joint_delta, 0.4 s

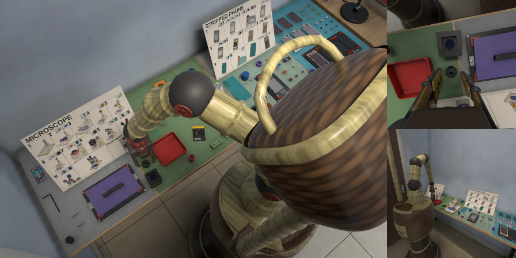R joints -20 19 40 96 0 25 -142, 498 172 860, -1 -1 -100, 31 95 -1, 49. Torso joints 277. Base. Camera 42 404 2092, 29 -35 -89, -73 -68 3

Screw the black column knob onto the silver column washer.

R501499503501506492489500 B500500500
